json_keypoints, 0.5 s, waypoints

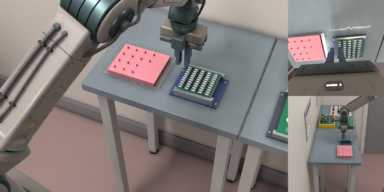R 648 -86 866, 0 0 -100, 15 -99 0, 13. Camera -48 -481 1651, 52 40 -76, 56 -83 -5
{"arm": {"points": [647.5, -86.0, 986.1, 645.3, -70.0, 866.1, 650.2, -102.3, 866.2]}}

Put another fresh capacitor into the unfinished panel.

{"arm": {"points": [643.3, 9.1, 971.8, 641.0, 25.1, 851.8, 645.9, -7.1, 851.8]}}
